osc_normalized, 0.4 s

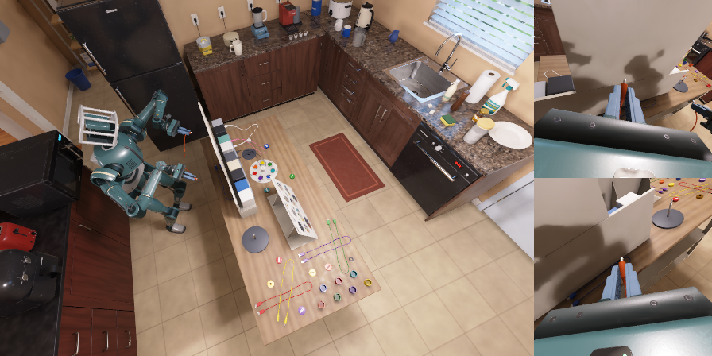R 573 -141 265, 83 -5 -56, -5 -100 1, 10. L 499 159 377, 93 -7 -37, -8 -100 0, 11. Base. Camera 1215 -906 1508, -10 53 -84, 99 7 -8

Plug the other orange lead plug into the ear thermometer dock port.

[-0.279, -0.394, 0.397, -0.006, -0.195, 0.066, 1.00, 0.091, 0.306, -0.130, -0.002, 0.083, 0.105, 1.00, 0.000, 0.000, 0.000]
